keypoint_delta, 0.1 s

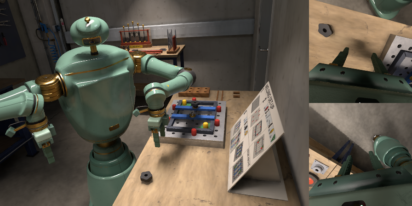R -439 502 708, 0 100 -1, -60 1 80, 50. L -35 567 855, 1 100 1, 31 -1 95, 68. Base. Camera 674, -4 42 91, 99 10 0

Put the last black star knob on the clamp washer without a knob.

R500500500500500500500500500 L467506446480501501519498493
